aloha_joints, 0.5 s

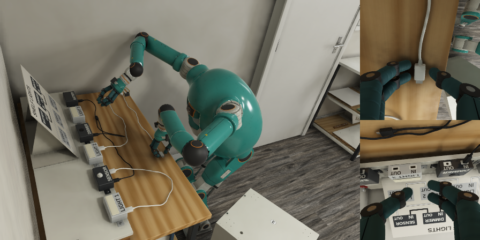R joints 121 78 -85 128 49 -64 -5, 595 -149 152, 77 15 -62, -14 99 5, 24, tips 0 -21 146, 12 20 147, -12 20 147. L joints 106 68 -72 138 90 -86 102, 355 139 17, 1 0 -100, -99 -13 -1, 28, tips 0 23 145, 12 -22 147, -12 -22 147. Torso joints 358. Base. Camera 764 1151 985, -35 -74 -57, -93 34 13
[1.848, 1.194, -1.263, 2.411, 1.567, -1.499, 1.774, 0.23, 0.000, 0.023, 0.145, 0.012, -0.022, 0.147, -0.012, -0.022, 0.147, 2.118, 1.367, -1.475, 2.231, 0.849, -1.125, -0.086, 0.19, 0.000, -0.021, 0.146, 0.012, 0.020, 0.147, -0.012, 0.020, 0.147, 0.358, 0.000, 0.000, 0.000]

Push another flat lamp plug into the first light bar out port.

[1.846, 1.199, -1.261, 2.418, 1.560, -1.494, 1.776, 0.11, 0.000, 0.017, 0.145, 0.012, -0.013, 0.147, -0.012, -0.014, 0.147, 2.118, 1.366, -1.475, 2.230, 0.850, -1.125, -0.087, 0.19, 0.000, -0.021, 0.146, 0.012, 0.021, 0.147, -0.012, 0.019, 0.147, 0.358, 0.000, 0.000, 0.000]
